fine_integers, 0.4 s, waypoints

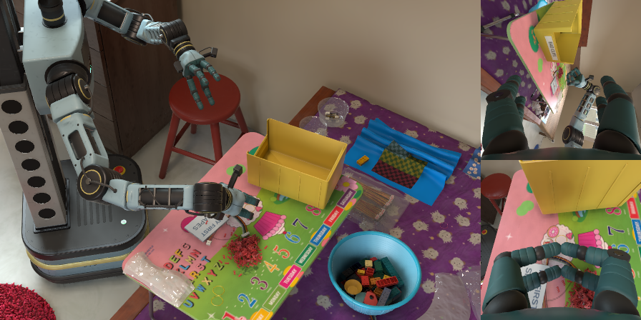R 481 -541 808, 44 49 -75, 74 -67 0, 0, tips 19 -6 108, 19 7 108, -19 7 108, -19 -7 108. L 451 -188 878, 32 -89 -31, 10 -29 95, 112, tips 19 66 131, 19 -66 131, -19 -66 131, -19 66 131. Camera 274 -1676 2259, 12 66 -75, 98 -18 0
48079,-54120,80759,-24692,-11007,-9247,0,1857,-647,10823,1857,706,10802,-1857,722,10808,-1857,-673,10787,45058,-18823,87797,18647,3255,2368,11170,1857,6609,13105,1857,-6614,13101,-1857,-6612,13102,-1857,6614,13101

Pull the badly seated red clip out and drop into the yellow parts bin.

47118,-55499,78906,-28427,-3811,-8599,41,1857,-636,10772,1857,588,10707,-1857,649,10737,-1857,-592,10740,45049,-18823,87802,18645,3254,2369,11170,1857,6612,13103,1857,-6616,13100,-1857,-6616,13100,-1857,6616,13100
